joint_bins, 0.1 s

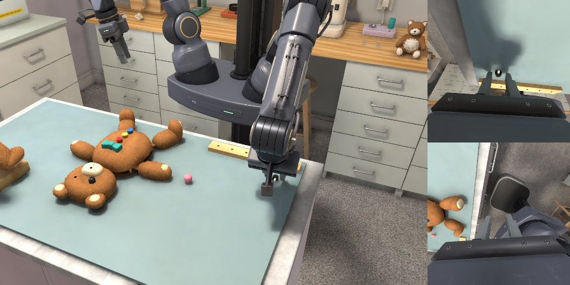R joints 24 -2 16 117 -8 71 57, 303 -254 184, -13 22 -97, -87 -50 0, 33. L joints 9 47 -13 78 -12 83 2, 425 334 37, -53 -11 -84, 21 -98 0, 28. Torso joints 521. Base. Camera 1127 583 625, -71 -43 -56, -52 85 0

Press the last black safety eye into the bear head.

128 128 128 128 128 128 128 76 126 118 128 139 126 111 130 66 128 128 128 128
